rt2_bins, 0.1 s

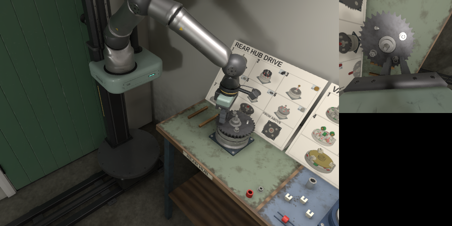R 627 107 912, 1 0 -100, 37 -93 1, 23. Base. Camera 1063 -514 1559, -59 48 -65, 62 78 1

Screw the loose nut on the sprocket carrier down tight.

0 128 128 128 128 128 174 201 128 128 128
